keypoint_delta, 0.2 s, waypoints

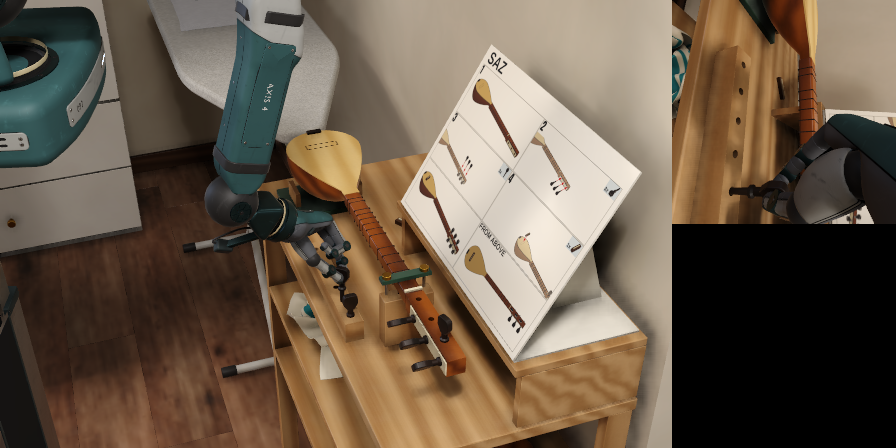R -22 879 1179, 51 83 -23, 47 -5 88, 0, tips 16 39 124, 16 58 125, 7 44 68. Base. Camera 1770, -2 56 83, 100 3 0

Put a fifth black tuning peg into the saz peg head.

R504415492501501500501501500t501514494i502486495m500500496
